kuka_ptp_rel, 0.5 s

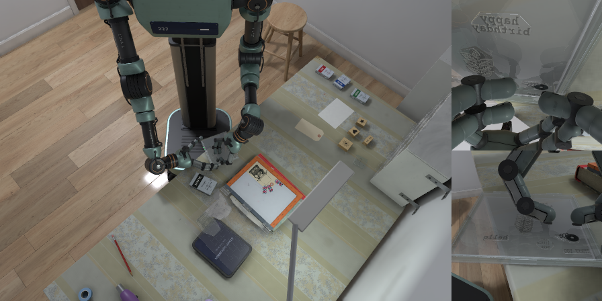R joints 28 -10 23 -122 89 136, 377 75 19, -40 87 -28, 90 43 7, 126, tips 0 -80 143, 12 80 143, -12 75 145. L joints -11 2 99 -145 78 20, 396 119 17, 18 -54 -82, 92 38 -6, 17, tips 0 18 129, 12 -16 129, -12 -17 130. Torso joints 779. Camera 1003 113 1242, -46 3 -89, 0 100 3

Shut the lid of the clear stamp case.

R: PTP_REL {A1 -0.10, A2 0.11, A3 -0.22, A4 0.68, A5 -0.17, A6 -0.29}
R: SET_thumb({thumb_x 0.0, thumb_y -2.1, thumb_z -1.1})
R: SET_index({index_x 0.0, index_y 2.4, index_z -1.2})
R: SET_middle({middle_x 0.0, middle_y 3.9, middle_z -1.1})
L: PTP_REL {A1 0.16, A2 0.08, A3 0.33, A4 -0.08, A5 0.55, A6 0.41}
L: GRIP(18.0)
L: SET_index({index_x 0.0, index_y -0.8, index_z 1.2})
